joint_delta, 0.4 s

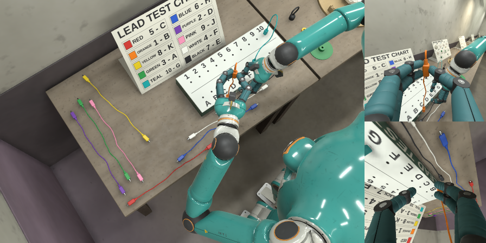R joints 80 77 -70 128 70 -59 -55, 453 -165 127, 34 28 -90, -65 76 0, 36, tips 0 -27 145, 12 26 146, -12 26 147. L joints 56 27 -18 133 49 -64 104, 451 -50 367, 49 -86 -14, -87 -49 0, 8, tips 0 14 144, 12 -12 146, -12 -11 147. Torso joints 455. Base. Camera 267 413 1351, 21 -24 -95, -77 -63 0

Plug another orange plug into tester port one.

R492452496527429451641499t500501500i500501500m500501500 L500500500500500500500492t500485494i500511495m500511496 B500500500
